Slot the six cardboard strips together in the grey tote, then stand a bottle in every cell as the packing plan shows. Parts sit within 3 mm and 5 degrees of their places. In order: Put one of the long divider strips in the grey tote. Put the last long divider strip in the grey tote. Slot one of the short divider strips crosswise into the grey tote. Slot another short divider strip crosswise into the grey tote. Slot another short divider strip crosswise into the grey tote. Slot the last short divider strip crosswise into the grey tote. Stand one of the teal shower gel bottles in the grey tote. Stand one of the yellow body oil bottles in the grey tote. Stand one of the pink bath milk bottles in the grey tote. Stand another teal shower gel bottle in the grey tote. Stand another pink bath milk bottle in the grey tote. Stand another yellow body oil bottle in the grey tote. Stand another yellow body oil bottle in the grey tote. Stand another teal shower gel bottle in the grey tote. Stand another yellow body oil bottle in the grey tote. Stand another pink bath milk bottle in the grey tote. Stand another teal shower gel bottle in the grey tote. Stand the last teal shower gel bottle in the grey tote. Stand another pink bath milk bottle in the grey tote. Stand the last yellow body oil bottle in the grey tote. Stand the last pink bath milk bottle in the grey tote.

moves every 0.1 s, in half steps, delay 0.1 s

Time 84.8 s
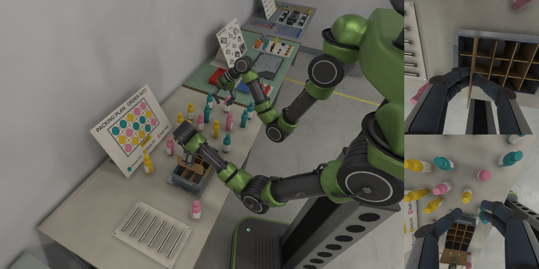C545 R534693501500600500599500489034t500474645i512525647m488525647e598692452 L494718420493599491544511589000t500508645i512493646m488493646e556681358

L505514497503498508500
L505512497
L504510499
L505508497
L507506495500500498500
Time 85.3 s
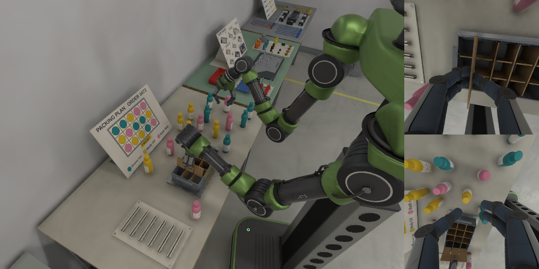C545 R534693501500600500599500489034t500474645i512525647m488525647e598692452 L494721420489599492542512590000t500508645i512493646m488493646e559683356

L503506496497500493500
L498508500495500489500
L494512501495500489500
L496518501
L498526500
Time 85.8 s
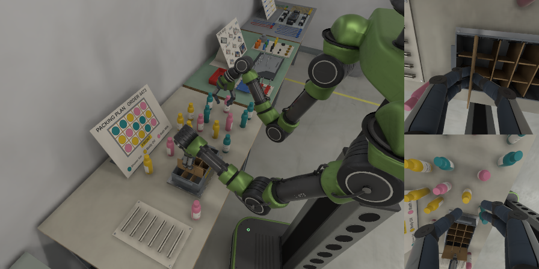C545 R534693501500600500599500489034t500474645i512525647m488525647e598692452 L494723420494599490543512590000t500508645i512493646m488493646e557681357

L500534498t500487494i500513494
L500542498
L500548498500500500500
L502550498
L502546498
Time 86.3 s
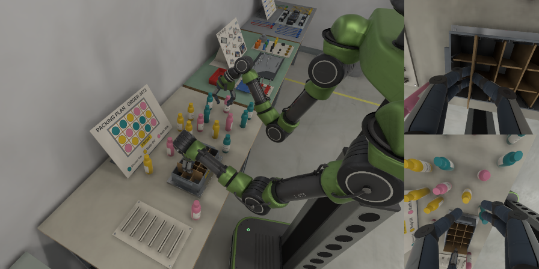C545 R534693501500600500599500489034t500474645i512525647m488525647e598692452 L493732420495599489543512589000t500508645i512493646m488493646e557681357

L502538498
L502528498
hold
hold
L503500496
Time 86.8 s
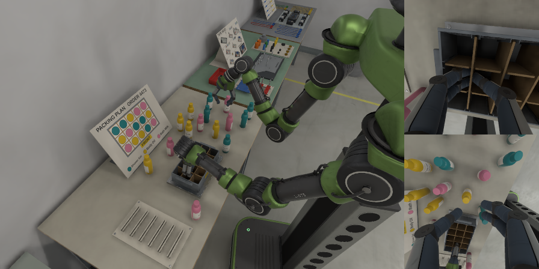C545 R534693501500600500599500489034t500474645i512525647m488525647e598692452 L493739420495599489543512589000t500508645i512493646m488493646e557682357

hold
hold
R505510478500492500500 Lt500493497i500507497m500506497
R510524457500482500500 L500496498t500501500i500501500m500501500
R518542432500470500500 L501472496t500502500i500499500m500499500
R522554416500464500500 L499442494t500502500i500497500m500497500
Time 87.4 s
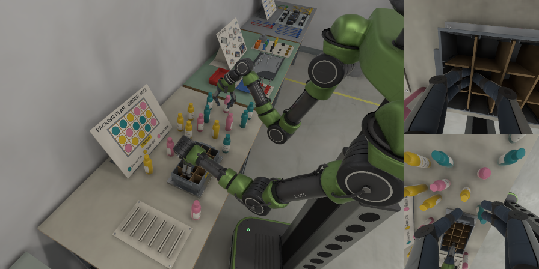C545 R535695498500600500600500495034t500474645i512525647m488525647e600693450 L493738420495599489543512589000t500509645i512493647m488492647e557682357

R523560408500460500500 L491414479500498500500t500503500i500496500m500496500
R523562406500458500500 L482408457502494500500t500507500i500491500m500492500
R523560406500458500500 L465426422502490498500t500508500
R523558408500458502500 L452454396505488497500m500495500
R519550420500464502500 L444472381505486497500t500502500m500497500
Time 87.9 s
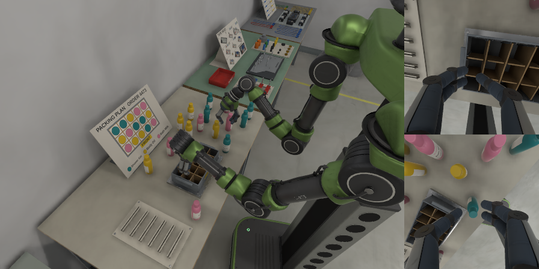C545 R539708478500600501597499525034t500474645i512525647m488525647e614695437 L489723412495599490540511591016t500518645i512484647m488485647e556682355

R515540437500472502500 L441480376504484499500
R512524461498484500500 L441480376504484499500
L442480379504484499500
L442480379504484499500
R502500500500500500500 L442480379504484499500
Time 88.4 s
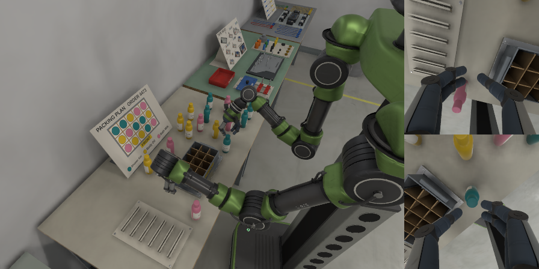C545 R541715468500600500592500540034t500474645i512525647m488525647e623694430 L477718386498600494529506595019t500519645i512483647m488482647e552682344

L441480376504484499500
L441480376504484499500
L443480377506484499500
L444480381504484501500
L452484396504486501500
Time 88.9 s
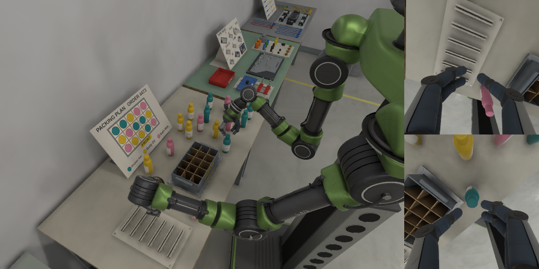C545 R541715468500600500592500540034t500474645i512525647m488525647e623694430 L463714359500600499517501598019t500519645i512483647m488482647e544680334

L461486418502490500500
L479490449502494500500
L491494477
hold
R502498500
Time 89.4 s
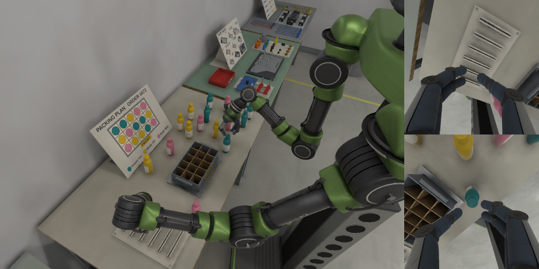C545 R541715468500600500592500540034t500474645i512525647m488525647e623694430 L457712346500600501511499599019t500519645i512483647m488482647e539676328

hold
hold
hold
R500498498
hold
R500498498
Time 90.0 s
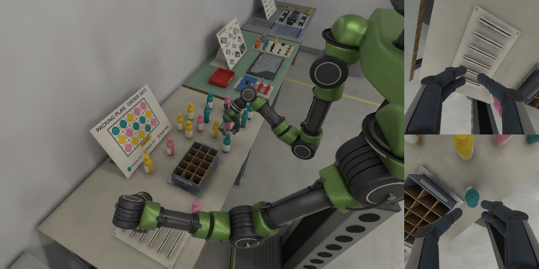C545 R541715468500600500592500540034t500474645i512525647m488525647e623694430 L457712346500600500511500599019t500519645i512483647m488482647e539676328

hold
hold
R499520506t500502500i500498500m500498500
R499540510t500505499i500495499m500495499
R499556510t500502500i500498500m500498500
R501552504t500507498i500494498m500494498
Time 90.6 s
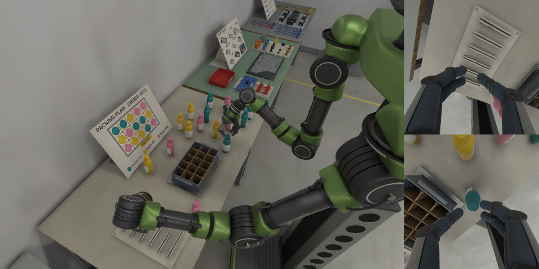C545 R541719469500600500592500540028t500477645i512522646m488522646e623694430 L457712346500600500511500599019t500519645i512483647m488482647e539676328

R502536500t500502500i500498500m500498500
Rt500498501i500501501m500501501
R502504500
Rt500502501i500497501m500497501
Rt500505500i500495500m500495500
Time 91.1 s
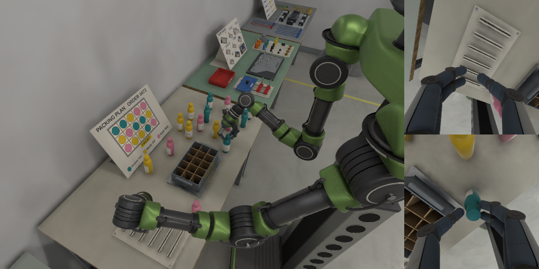C545 R541725469500600500592500540027t500477645i512522647m488522647e625694429 L457712346500600500511500599019t500519645i512483647m488482647e539676328

Rt500505500i500494500m500494500
Rt500505500i500494500m500494500
Rt500501500i500499500m500497500
Rt500506498i500495498m500496498
Rt500511495i500491496m500492496
Rt500516493i500488495m500488495
R502494500
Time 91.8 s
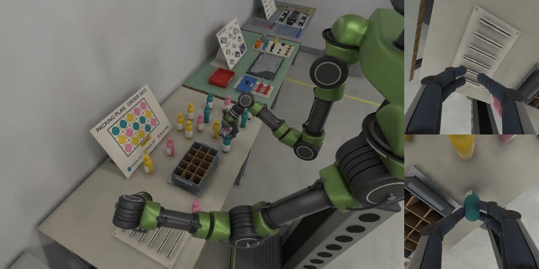C545 R541725469500600500592500540016t500483645i512516647m488516647e625694429 L457712346500600500511500599019t500519645i512483647m488482647e539676328

R502468500i500488495
R500434500
R498398498
R491382491
R466394469
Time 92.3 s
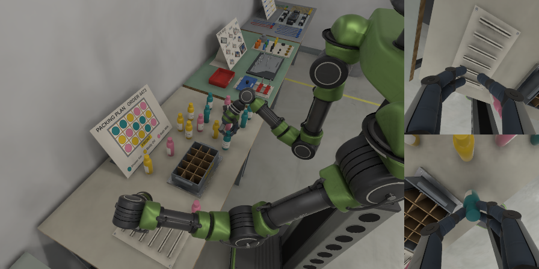C545 R540716469500600500592500540015t500484645i512516647m488516647e622694431 L457712346500600500511500599019t500519645i512483647m488482647e539676328

R437422445
R412456423
R401480413500500498500 L502500500
R395494410
R396498409
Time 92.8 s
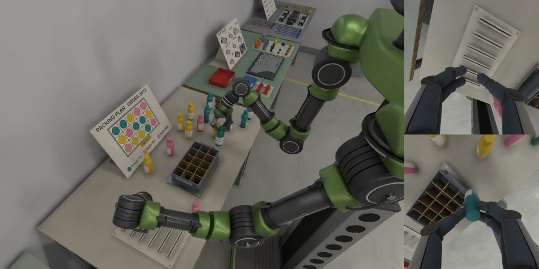C545 R527701458501600501592499540015t500484645i512516647m488516647e609695439 L457712346500600500511500599019t500519645i512483647m488482647e539676328

R396500409
R398500409500500500500
R395500410
R395500410
R393504412
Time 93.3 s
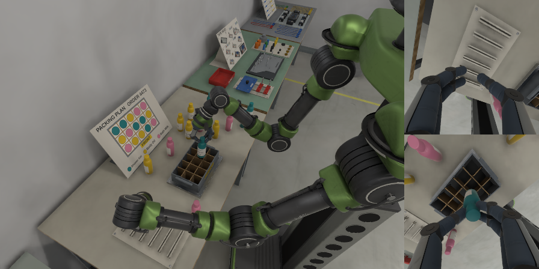C545 R504701438502600501592497540015t500484645i512516647m488516647e591692438 L457712346500600500511500599019t500519645i512483647m488482647e539676328

R397506415
R409508429
R427508445
R456506468
R480504485500500500500
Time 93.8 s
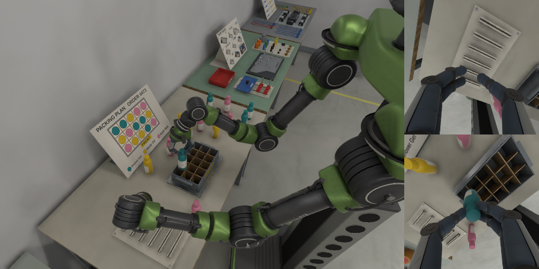C545 R482702421503600501592497540015t500484645i512516647m488516647e574686433 L457712346500600500511500599019t500519645i512483647m488482647e539676328

hold
R502498502
hold
hold
hold
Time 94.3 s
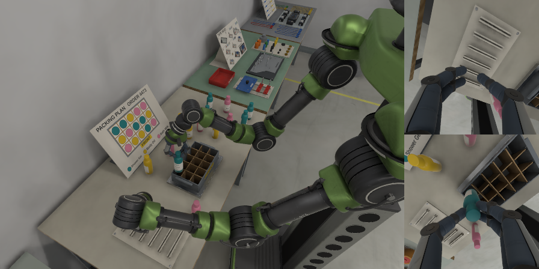C545 R480703419503600501592497540015t500484645i512516647m488516647e572685432 L457712346500600500511500599019t500519645i512483647m488482647e539676328

hold
R504498503
hold
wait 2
R500512500
R498528500
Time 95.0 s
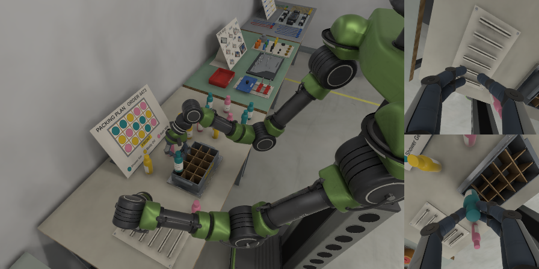C545 R480703419503600501592497540015t500484645i512516647m488516647e572685432 L457712346500600500511500599019t500519645i512483647m488482647e539676328

R498546500
R500556500
R502572500
R504582501
R504574501
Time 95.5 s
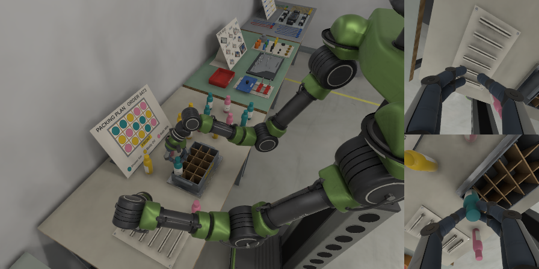C545 R479715419503600501592497540015t500484645i512516647m488516647e575686433 L457712346500600500511500599019t500519645i512483647m488482647e539676328

R502556500t500513495m500487495
R502530500500500502500
hold
hold
hold
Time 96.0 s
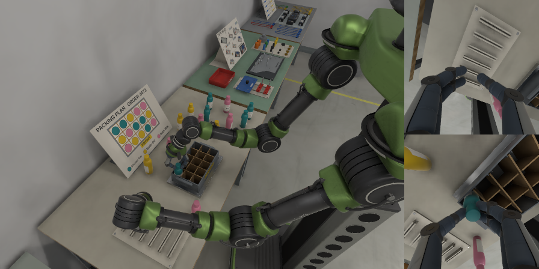C545 R479724419502600501592497540015t500484645i512516646m488516646e578688433 L457712346500600500511500599019t500519645i512483647m488482647e539676328

hold
Rt500507498i500494498m500494498
Rt500499500i500499500m500499500
Rt500498500i500501500m500501500
R502502500t500498500i500503500m500503500
Rt500497500i500504500m500504500
Rt500495500i500506500m500507500
Rm500505500
hold
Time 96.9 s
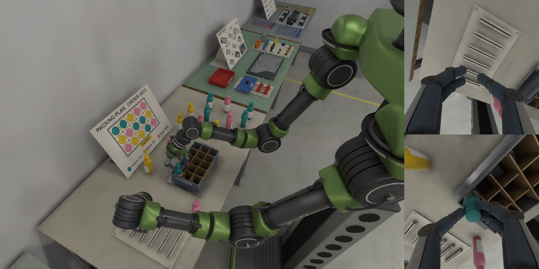C545 R479725419502600501592497540025t500479645i512521647m488520647e578688433 L457712346500600500511500599019t500519645i512483647m488482647e539676328

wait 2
Rt500499501
R502498502
R502484502t500499500
R502458502
R498428502t500499500i500501500m500501500
R489404505
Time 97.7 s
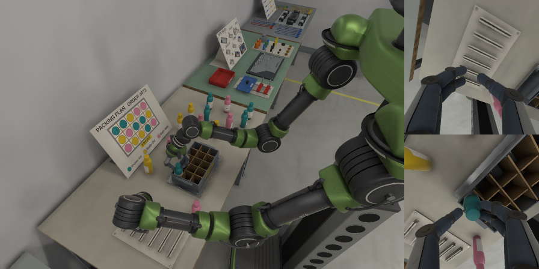C545 R479723419502600501592497540031t500475645i512524647m488524647e578688433 L457712346500600500511500599019t500519645i512483647m488482647e539676328

R466416511t500499500m500501500
R434456521
R405498529498500502500
R390522533
R384526534497498504500
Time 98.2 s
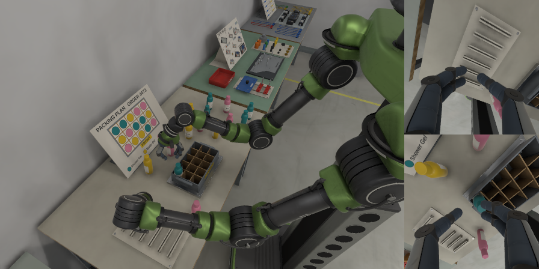C545 R469710422502600501592497540033t500474645i512525647m488525647e566682433 L457712346500600500511500599019t500519645i512483647m488482647e539676328

R384524534499498504500
R395518532
R413512526499500504500
R441508518
R468502510499500504500
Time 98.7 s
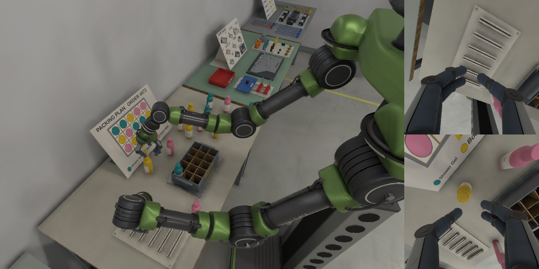C545 R445715429502600500591498541033t500474645i512525647m488525647e547667436 L457712346500600500511500599019t500519645i512483647m488482647e539676328

hold
hold
R504498501
hold
R502510500t500502499i500498499m500498499
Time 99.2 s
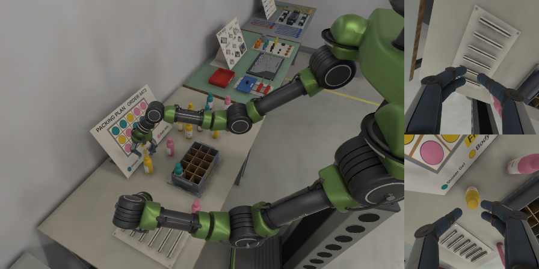C545 R441715430500600500591500541033t500474645i512525647m488525647e544664437 L457712346500600500511500599019t500519645i512483647m488482647e539676328

R502530500t500506499i500495499m500495499
R504548503t500501500i500498500m500498500
R504554503t500505499i500495499m500495499
R504544503t500499501i500500501m500500501
hold
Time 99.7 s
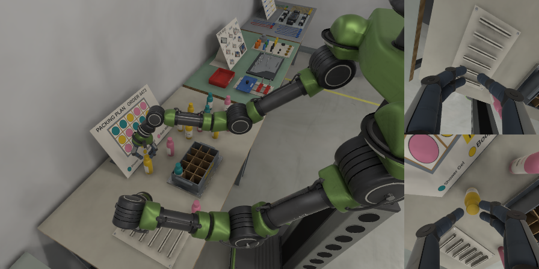C545 R441722430500600500591500541026t500478645i512521646m488521646e544664437 L457712346500600500511500599019t500519645i512483647m488482647e539676328

R504508501500500502500
Ri500501500m500501500
Rt500505500i500494500m500494500
R502498500
Rt500505500i500494500m500494500
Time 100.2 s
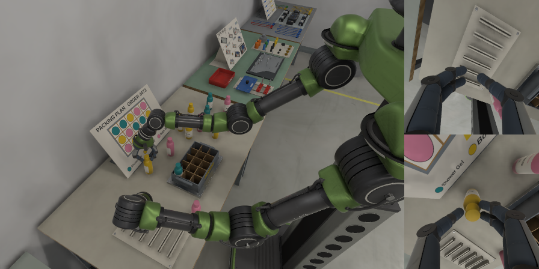C545 R441725430500600500591500541025t500478646i512521647m488521647e545664437 L457712346500600500511500599019t500519645i512483647m488482647e539676328

Rt500505500i500499500m500494500
Rt500500499i500499499m500494499
Rt500504498i500495498m500497498
Rt500509496i500491497m500494497
Rt500513496i500490497m500493497
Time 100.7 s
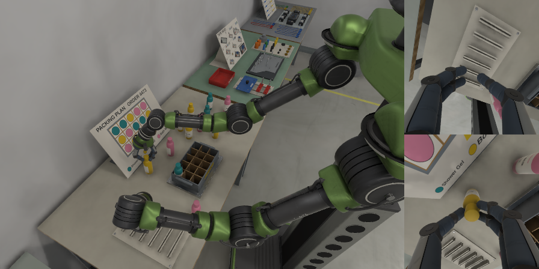C545 R441726430500600500591500541018t500481646i512517647m488514647e544664437 L457712346500600500511500599019t500519645i512483647m488482647e539676328

R504482501m500492497
R504458501t500511496
R504424501i500490497m500491497
R502396500
R504378501t500512495i500488496m500490496
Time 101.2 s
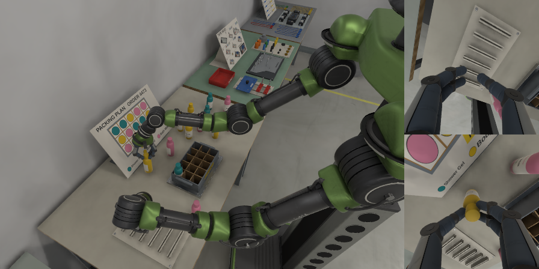C545 R441720430499600500591501541015t500483645i512517647m488515647e545665437 L457712346500600500511500599019t500519645i512483647m488482647e539676328

R504372501t500513495m500489496
R519378497t500514494i500486495m500488495
R542392490
R573420482
R600454476500500498500
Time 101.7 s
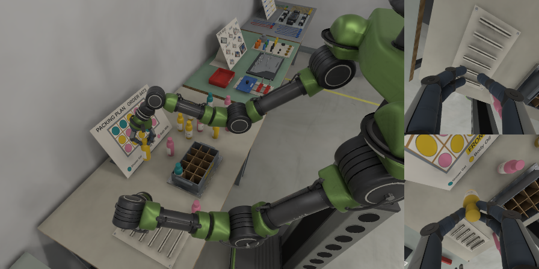C545 R443695430499600500591501541015t500483645i512516647m488515646e544663436 L457712346500600500511500599019t500519645i512483647m488482647e539676328

R617480470501500496500 L504496501
R624496467
R626500467
R626502467501500496500
R626502467
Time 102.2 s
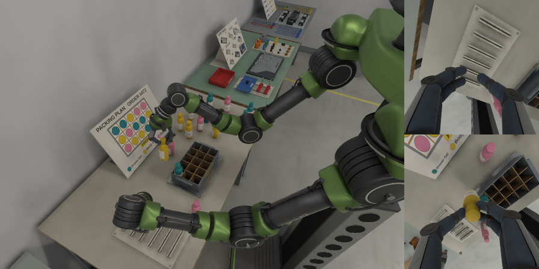C545 R467689424499600500591500541015t500483645i512516647m488514646e558676434 L457712346500600500511500599019t500519645i512483647m488482647e539676328

R626502467501500496500
R607520469501500496500
R573554470
R536578475
R508582483
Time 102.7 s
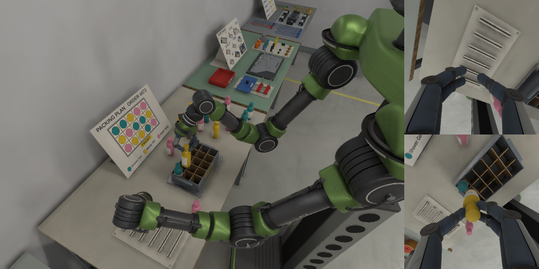C545 R490692417501600501591499541015t500483645i512516647m488514646e576687432 L457712346500600500511500599019t500519645i512483647m488482647e539676328

R497562492
R497534495
hold
hold
hold
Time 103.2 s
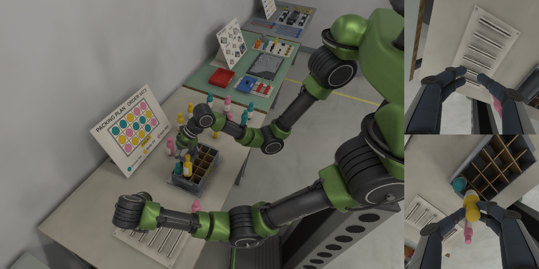C545 R491704414502600501591498541015t500483645i512516647m488514646e581689432 L457712346500600500511500599019t500519645i512483647m488482647e539676328

hold
R500514500504500501500
R498528498506500501500
R498546498
R500556498
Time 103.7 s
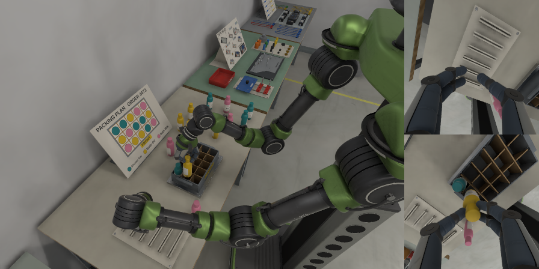C545 R490706414502600502591497541015t500483645i512516647m488514646e582689431 L457712346500600500511500599019t500519645i512483647m488482647e539676328

R502572500
R502582500
R502574502
R502556502
R502530500
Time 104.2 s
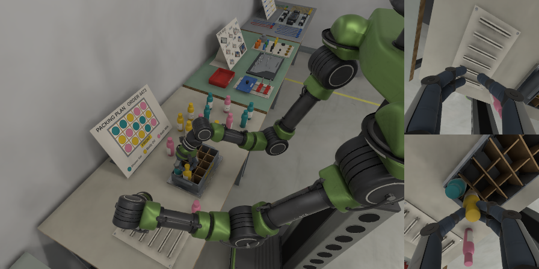C545 R490721414502600503591497541015t500483645i512516647m488514646e587691432 L457712346500600500511500599019t500519645i512483647m488482647e539676328

hold
R504502501
hold
Rt500513495
Rt500510497i500489496m500491497
Rt500503499i500496499m500497499
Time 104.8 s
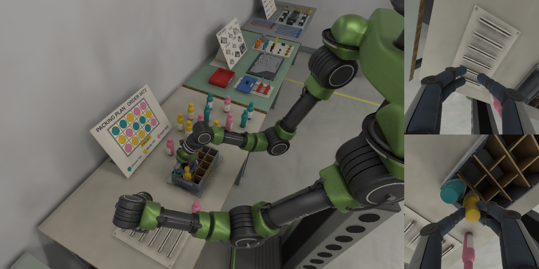C545 R490725414501600503591497541015t500483645i512516647m488514646e588691432 L457712346500600500511500599019t500519645i512483647m488482647e539676328

Rt500499500i500501500m500501500
Rt500498500i500502500m500502500
Rt500497500i500503500m500503500
Rt500496500i500504500m500504500
Rt500494500i500506500m500508500
Rt500497500m500506500
R502498500i500502499
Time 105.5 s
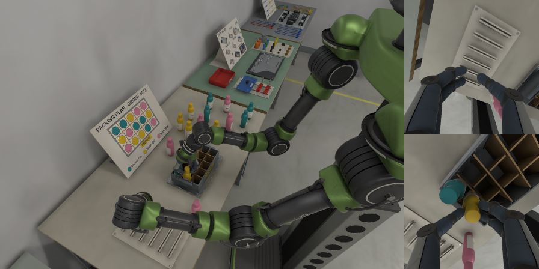C545 R490725414502600503591497541026t500477645i512521647m488520646e588691432 L457712346500600500511500599019t500519645i512483647m488482647e539676328

Rm500501500
Rt500500501
hold
R502494500t500499500i500501500
R502472500
R502442498t500498500m500501500
R505412493500498500500i500501500
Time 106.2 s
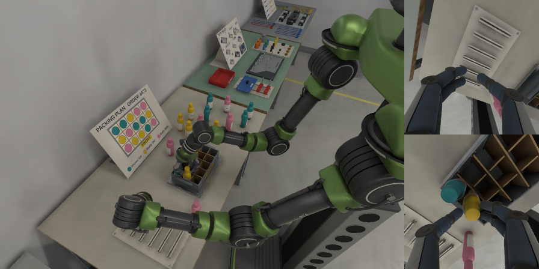C545 R490723414501600503591497541031t500475645i512524646m488524647e588691432 L457712346500600500511500599019t500519645i512483647m488482647e539676328

R509400479500494500500t500499500
R517430448500488500500m500501500
R528476413498480500500
R536514390498476500500
R539526382496474499500
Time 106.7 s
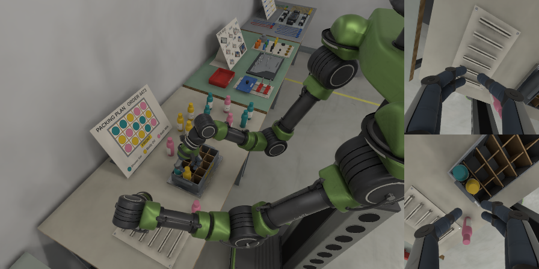C545 R493710403501600503588498548034t500474645i512525646m488525647e584690429 L457712346500600500511500599019t500519645i512483647m488482647e539676328

R539526380496474501500
R539524384496474501500
R533518398496478501500
R528512419496482499500
R517506452
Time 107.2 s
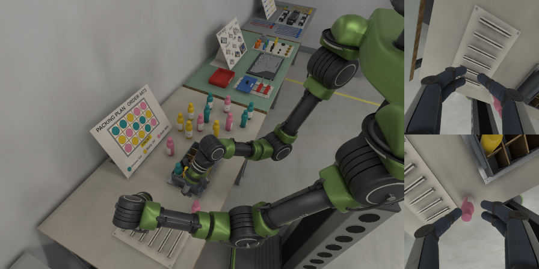C545 R500715379500600501577499563034t500474645i512525646m488525647e587690424 L457712346500600500511500599019t500519645i512483647m488482647e539676328

R509502479
hold
hold
hold
R503518492500500502500t500502500i500499500m500498500
R503536482t500506498i500496499m500496499
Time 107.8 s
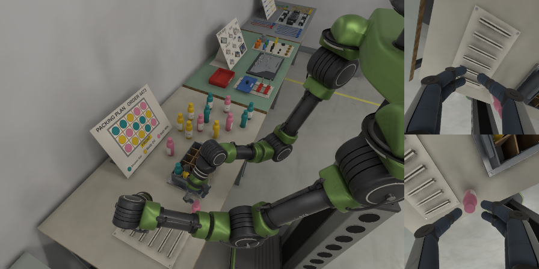C545 R502716374500600500575500566034t500474645i512525646m488525647e587690422 L457712346500600500511500599019t500519645i512483647m488482647e539676328

R503552482t500501500i500499500m500499500
R501550490t500505499i500496500m500495499
R502536500t500499501i500499501m500499501
Rt500504499i500497499m500497499
Rt500498501i500501501m500501501
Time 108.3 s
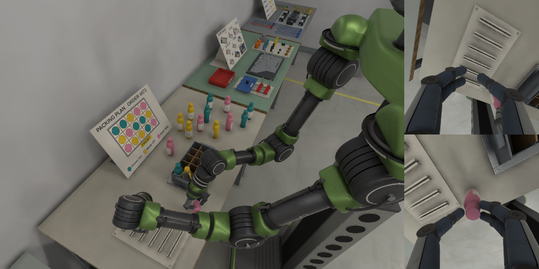C545 R502725372500600500575500566026t500478645i512521646m488521646e589690423 L457712346500600500511500599019t500519645i512483647m488482647e539676328

Rt500503500i500497500m500496500
R502498500t500503501i500496501
Rt500504500i500495500m500495500
Rt500504500i500495500m500495500
Rt500500501i500499500m500495500
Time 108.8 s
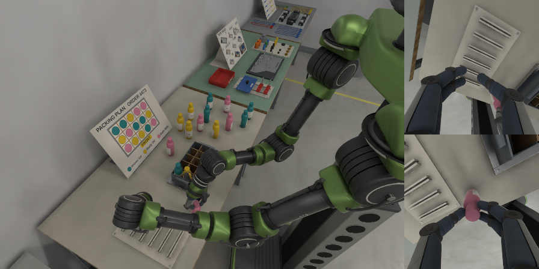C545 R502725372500600500575500566019t500481645i512518647m488517647e589691423 L457712346500600500511500599019t500519645i512483647m488482647e539676328

Rt500503499i500497499m500498499
Rt500509496i500493497m500495497
Rt500515493i500489496m500491496
R502496502t500515494i500489496m500490496
R503474505t500513495m500489496
R503450510i500488496
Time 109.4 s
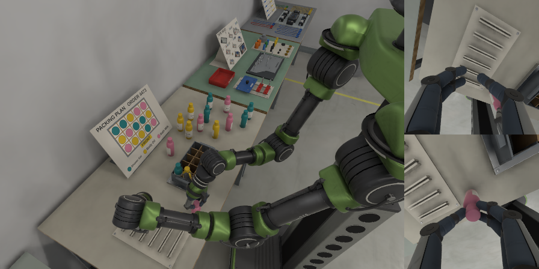C545 R502725372500600500575500566015t500484644i512516646m488516646e589691423 L457712346500600500511500599019t500519645i512483647m488482647e539676328

R502422529500504500500
R501410549500508500500
R504406569500510498500
R508416584500512498500
R515434597500512498500
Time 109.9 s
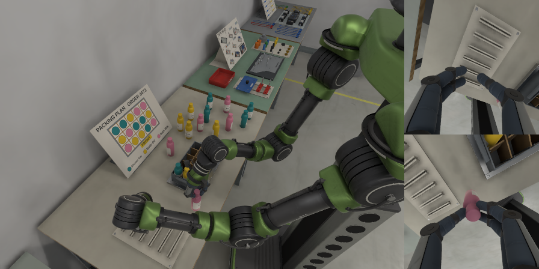C545 R502710378500600500578500563015t500484644i512516647m488516646e587690423 L457712346500600500511500599019t500519645i512483647m488482647e539676328

R519456606502514498500
R519480612503516496500
R511496611503516496500
R493508590502516498500
R479512562502514498500
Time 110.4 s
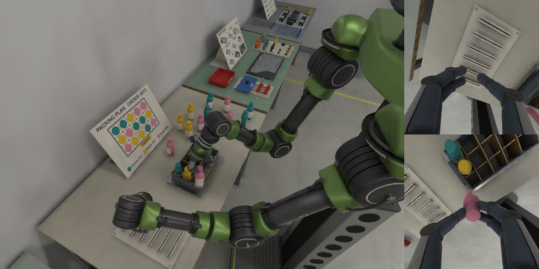C545 R504702401501600500584499554015t500484644i512516647m488516646e589691429 L457712346500600500511500599019t500519645i512483647m488482647e539676328

R477508533
hold
hold
hold
hold
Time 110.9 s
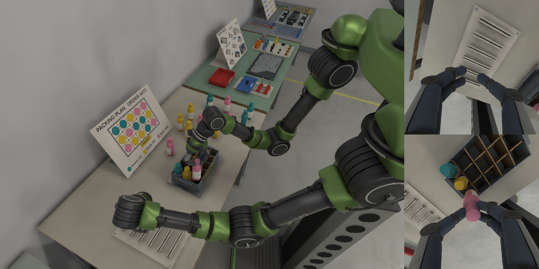C545 R501703409502600501587497549015t500484644i512516647m488516646e588691431 L457712346500600500511500599019t500519645i512483647m488482647e539676328

hold
R500514498502500500500
R499530496
R501546496504500501500
R502556498
